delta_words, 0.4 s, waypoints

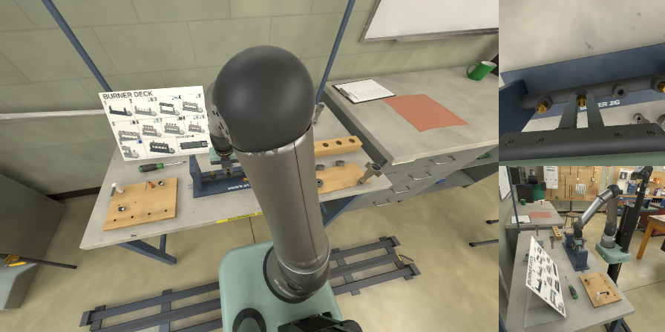R -87 563 405, 0 100 0, 99 0 12, 13. Base. Camera 635, 0 80 60, 100 0 0

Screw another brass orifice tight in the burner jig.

R left 1 cw 21 close 13 B500500500
